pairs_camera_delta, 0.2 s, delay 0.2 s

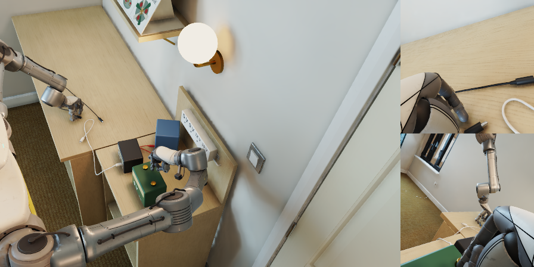R -195 141 1535, -45 54 72, -75 -66 3, 0, tips 22 47 87, 19 49 133, 6 47 80, -11 43 71. L -618 -88 1882, 0 71 70, -30 67 -68, 12, tips 16 -30 122, 18 -71 123, 7 -47 80, -11 -43 71. Base. Camera 2153, 13 -68 -73

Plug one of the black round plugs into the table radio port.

R: position x=+0 y=+0 z=+0 thumb thumb_x=+0 thumb_y=+1 thumb_z=+0 index index_x=+0 index_y=+2 index_z=+0 middle middle_x=+0 middle_y=+0 middle_z=+0 ring ring_x=+0 ring_y=+0 ring_z=+0 | L: position x=+2 y=+6 z=+3 rotation rx=+0.2 ry=+0.5 rz=-0.4 grip=-1 thumb thumb_x=+0 thumb_y=-1 thumb_z=+0 index index_x=+0 index_y=+1 index_z=+0 middle middle_x=+0 middle_y=+0 middle_z=-1 ring ring_x=+0 ring_y=+0 ring_z=+0 | base forward=+0 left=+0 turn_left=+0.0
